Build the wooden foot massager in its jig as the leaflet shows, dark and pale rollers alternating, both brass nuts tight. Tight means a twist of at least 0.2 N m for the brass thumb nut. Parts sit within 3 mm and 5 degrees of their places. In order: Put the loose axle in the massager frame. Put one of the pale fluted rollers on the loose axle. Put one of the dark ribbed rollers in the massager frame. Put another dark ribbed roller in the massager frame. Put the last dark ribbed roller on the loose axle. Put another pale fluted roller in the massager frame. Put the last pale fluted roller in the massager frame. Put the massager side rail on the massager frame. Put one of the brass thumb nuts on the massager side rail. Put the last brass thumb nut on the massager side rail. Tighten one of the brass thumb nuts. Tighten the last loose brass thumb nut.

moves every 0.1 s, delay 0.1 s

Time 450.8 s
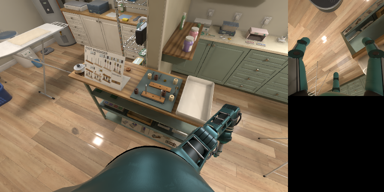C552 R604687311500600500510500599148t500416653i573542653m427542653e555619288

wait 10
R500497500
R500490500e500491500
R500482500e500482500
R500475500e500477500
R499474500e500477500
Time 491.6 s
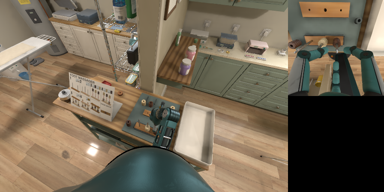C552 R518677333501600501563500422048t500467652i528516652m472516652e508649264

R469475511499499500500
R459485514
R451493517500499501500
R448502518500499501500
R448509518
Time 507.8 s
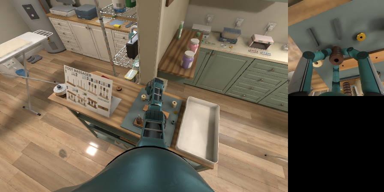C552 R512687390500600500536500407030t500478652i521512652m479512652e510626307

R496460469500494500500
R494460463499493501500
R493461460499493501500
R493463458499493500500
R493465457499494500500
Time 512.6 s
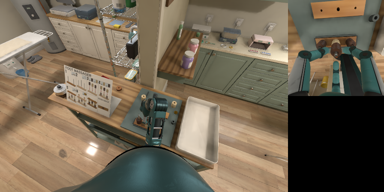C552 R506665340500600500555500417048t500468652i528516652m472516652e506647273

R520480516500510500500
R527491521499510500500
R534504527499510500500
R539513532500509500500
R542518533501509500500
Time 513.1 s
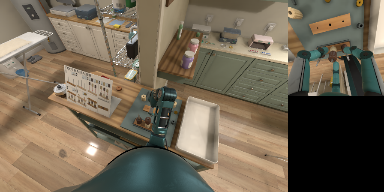C552 R518661350500600499541499409049t500467652i528516652m471516652e511643282

R543519533501509500500
R543519533501510499500
R543519534501510499500
R542519534501509499500
R542518533501509499500
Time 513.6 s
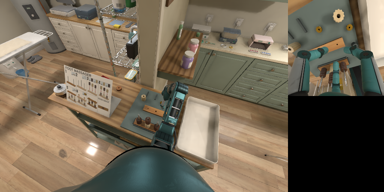C552 R542672369499600499524499403049t500467652i528516652m471517652e522634294

R537516529501508499500
R531514524501507499500
R523511518501505499500
R516507513501504499500
R508504507
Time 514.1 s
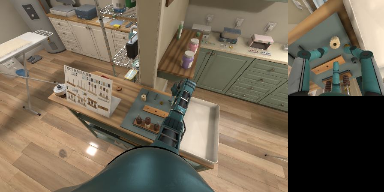C552 R556678380500600499513499401049t500467652i528516652m471517652e529623304

R503501503
hold
hold
hold
R500518503
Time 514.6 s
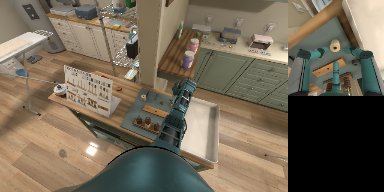C552 R557678381500600500512499401049t500467652i528516652m471517652e530622304

R501534506501500500500
R501540504
R500532502
R500518500
R500507500
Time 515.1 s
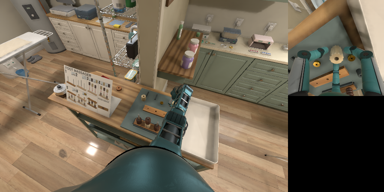C552 R557693382500600500512500401049t500467652i528516652m471517652e531619307

hold
R500500500500500500500
hold
hold
Rt500502500i498499500m502499500
Rt500504500i496498500m504498500
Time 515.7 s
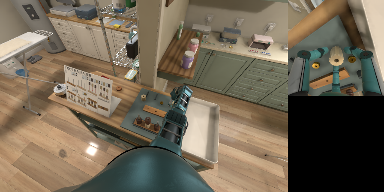C552 R557694382500600500512500401049t500468652i528516652m472516652e531618308

Rt500504500
Rt500504500i496498500m504498500
Rt500504500i496498500m504498500
Rt500504500i496498500m504498500
Rt500504500i496498500m504498500
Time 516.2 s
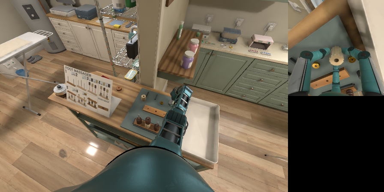C552 R557694382500600500512500401036t500474652i523513653m477513652e531618308

Rt500504500i499500500m500500499
Rt500501500i499499500m501499500
Rt500508496i488493494m512493494
Rt500517492i477487487m524486488
Rt500523488i470483481m530483482
R500498500
R500492500500499500500t500521489i472484483m528484483
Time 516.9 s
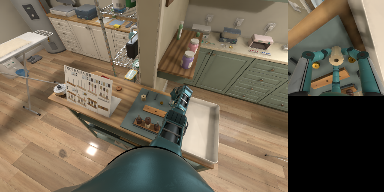C552 R557694382500600500512500401030t500477651i521512652m479512652e531618308

R499485499500498500500
R496479494500497500500
R491475488500496500500
R485470481500495500500
R480467475499494500500
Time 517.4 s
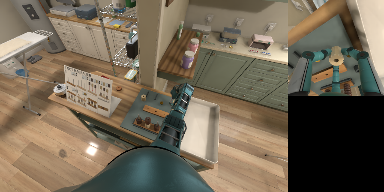C552 R555684379500600501517501401030t500478651i521512652m479512652e528626301

R475469467499493501500
R471473462499493501500
R469476460499493500500
R469476460499494500500
R469476460499493501500
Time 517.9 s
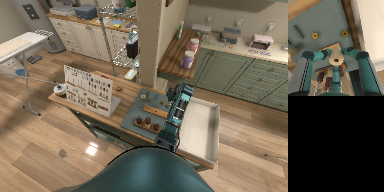C552 R542669362501600501529501404030t500478651i521512652m479512652e520638288

R469476460499493501500
R469476461499494501500
R470477462498495501500
R473483466498495501500
R478491472499495500500
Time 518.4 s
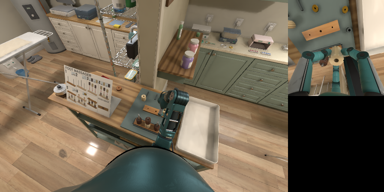C552 R527657341500600501538501408030t500478651i521512652m479512652e514644278

R483498479499496500500
R488502485499497501500
R493506491499498501500
R497508496
R499506499
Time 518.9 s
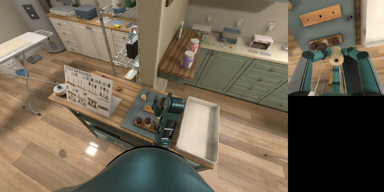C552 R520657333500600500543500410030t500478651i521512652m479512652e511647273

hold
R500500500500499500500
hold
hold
hold
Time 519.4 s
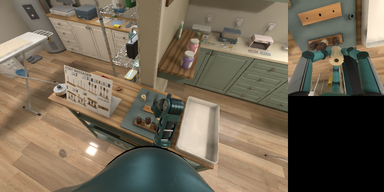C552 R520658332500600500544500410030t500478651i521512652m479512652e511647272

hold
R500503501
R500508501
R500514501
R500516500
R500514500
R499510500
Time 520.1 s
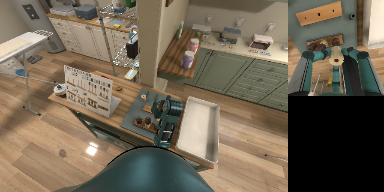C552 R520664333500600500544500410030t500478651i521512652m479512652e510648269

R500505500
hold
R500500500
hold
hold
hold
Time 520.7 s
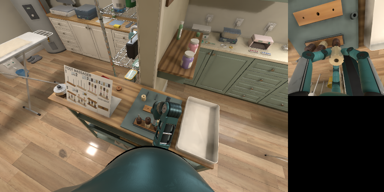C552 R520666333500600500544500410030t500478651i521512652m479512652e509648268

R500517500i471485483m529485483
R500533500i471485483m529485483
R500533500i471485483m529485483
R500521500i471485483m529485483
R500510500i471485483m529485483
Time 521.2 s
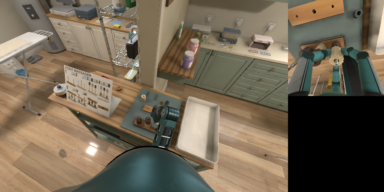C552 R520677333500600500544500410030t500478651i521512652m479512652e507649262

Ri471485483m529485483
Ri471485483m529485483
Ri471485483m529485483
Ri471485483m529485483
Ri471485483m529485483
Ri471485483m529485483
Ri471485483m529485483
Rt500516493i478489488m522489488
Rt500505498i492496497m508496497
R500500500500501500500t500499500i501500500m499500500
Rt500499500
R500499500500501500500t500499500i501501500m499501500
R500493500t500498500i501501500m499501500
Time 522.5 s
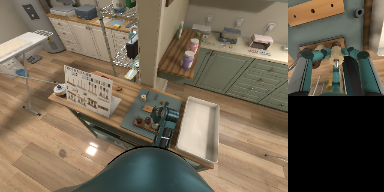C552 R520678333500600500543500410035t500475652i522513652m477513652e507650262

R500485500500499500500t500494500i505503500m495503500
R500475501500499500500t500493500i506503500m495503500
R500468502500500500500
R497465508500501500500
R495468515
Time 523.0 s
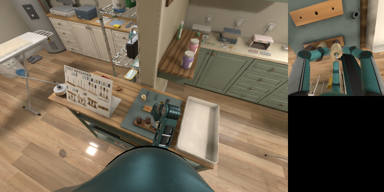C552 R520667333500600501543500410048t500468652i528516652m472516652e510648269

R491477525499502500500
R489487533
R486499542
R484507549500501500500t500499501
R482512552
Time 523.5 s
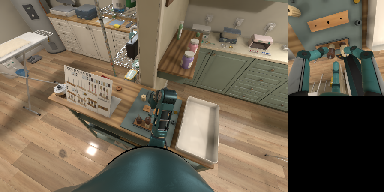C552 R515659349500600499541499409049t500468652i529517652m472516652e510642285

R482512553501501500500
R483512552502501500500
R483512552502502500500
R482513552
R483512552501501500500
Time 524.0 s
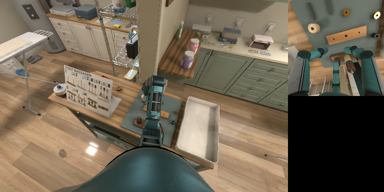C552 R506665373500600499539499408049t500467653i529517652m472516652e507634298

R485511546501501500500
R488509538
R491507528502501500500
R494505520
R497503511
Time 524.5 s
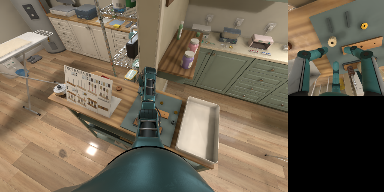C552 R498670395500600499538499407049t500467653i529517652m472516652e503619314

hold
hold
hold
hold
R500501500
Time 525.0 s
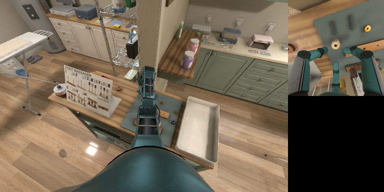C552 R498671397500600500538500407049t500467653i529517652m472516652e503618315

R500505500e500505500
R500512500e500513500
R500518500e500519500
R500518500e500519500
R500512500e500512500
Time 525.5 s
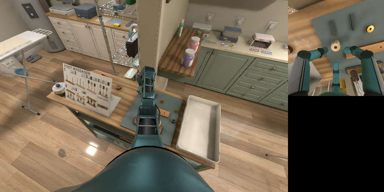C552 R498671397500600500538500407049t500467653i529517652m472516652e503618315

hold
hold
hold
R500500500
hold
R500510501
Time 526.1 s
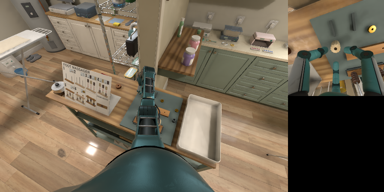C552 R498671397500600500538500407049t500467653i529517652m472516652e503618315

R499526500
R498537499
R498536500500500501500
R500525501
R501512500
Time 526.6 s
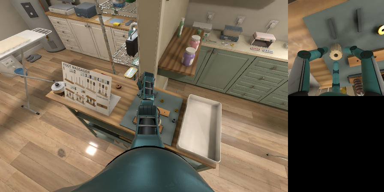C552 R497683397500600500538500407049t500467653i529517652m472516652e503617316

hold
hold
hold
hold
Rt500503500i498499500m502499500
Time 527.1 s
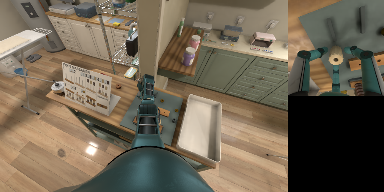C552 R497686397499600500538500407049t500467653i529517652m472516652e503617316

Rt500506500i496498500m504498500
hold
Rt500506500i496498500m504498500
Rt500506500i496498500m504498500
Rt500506500i496498500m504498500
Rt500506499i496498500m504498500
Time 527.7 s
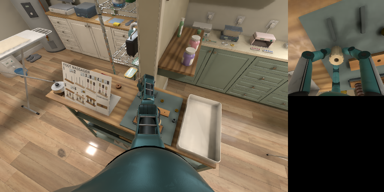C552 R497686397499600500538500407035t500476653i523513652m477513652e503617316

Rt500502499i499499500m501499500
R500500500t500510496i488493495m512493495
Rt500518491i478487488m522487488
R500499500t500524487i471483482m529483482
R500494499500499500500
R499488496500498500500
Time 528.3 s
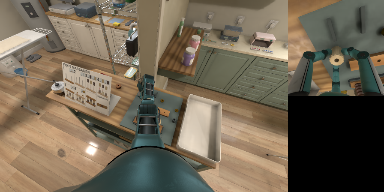C552 R497686397499600500538500407030t500479652i521512652m479512652e503617315

R498481489500497500500t500522489
R497477482500497500500
R496472475500496500500
R495468469500494500500
R494468463499494500500
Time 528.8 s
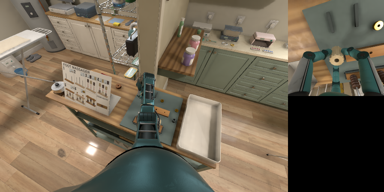C552 R496675389500600501543501410030t500479652i521512652m479512652e503628306

R494470458499494500500
R494472456499494500500
R493471455499494500500
R493471456498494500500
R493472457498494500500
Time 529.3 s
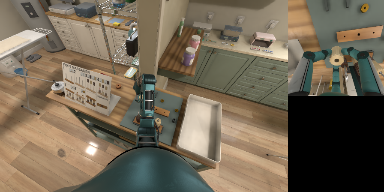C552 R493659368500600502552501415030t500479652i521512652m479512652e502637295

R493474459
R494476462499498500500
R495483468499498500500
R496492475499497500500
R497500483
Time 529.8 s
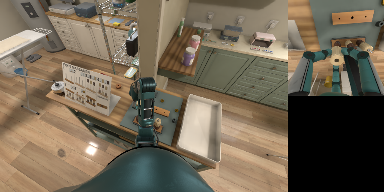C552 R491648349500600501557501418030t500479652i521512652m479512652e501640289

R498504490499498500500
R499507495499497500500
R499509499499496500500
R500507500
hold
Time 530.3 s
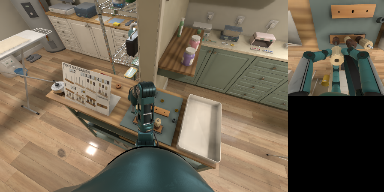C552 R490651345500600500561500421030t500479652i521512652m479512652e501642286

hold
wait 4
R499503501
R499507501
R499513500
R500516500
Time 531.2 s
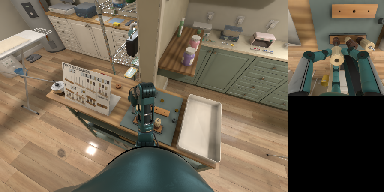C552 R490653345500600500561500421030t500479652i521512652m479512652e501642284

R500515500
R500510500
R500505500
hold
hold
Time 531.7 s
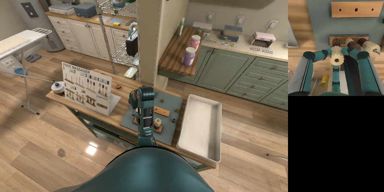C552 R490658345500600500561500421030t500479652i521512652m479512652e501644281

hold
hold
R500517500
R500533500
R500533500
R500521500
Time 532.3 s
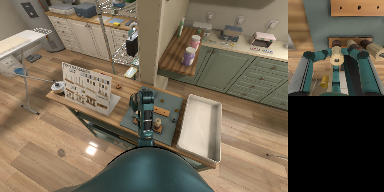C552 R490668345500600500561500421030t500479652i521512652m479512652e501646276

R500510500
hold
Rt500521489i472485482m528485482
Ri472485482m528485482
Ri472485483m528485483
Ri472485483m528485483
Ri472485483m528485483
Ri472485483m528485483
Rt500516492i478489488m522488488
Rt500506498i492496497m508496497
Rt500499500i501500500m499500500
R500500500500501500500t500499500
R500499500t500498500i501501500m499501500
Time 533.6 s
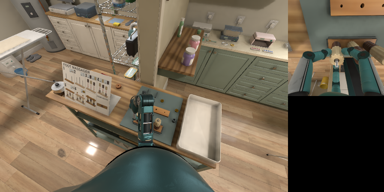C552 R490670345500600500561500421034t500477652i523513652m478513652e501647275

R500493500500500500500t500498500i501501500m499501500
R500486501500499500500t500493500i505503500m495503500
R504480503t500488500i510506500m490506500
R509476506t500483500i514508500m486508500
R516475511t500482500i516509500m484509500
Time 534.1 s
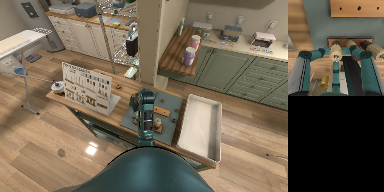C552 R492663346500600500561500421056t500464652i532518652m468518652e502645279

R523477517t500482500i517510500m483510500
R531486522t500486500i512507500m488507500
R536495525
R539507527i502501500
R539516527
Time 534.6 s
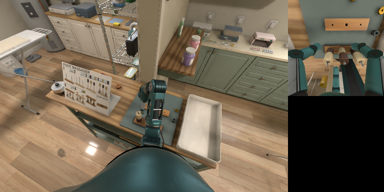C552 R505657356500600500561500421093t500445653i548528652m452527652e507640289

R534525524
R529531521
R522534516
R516531511
R509525507
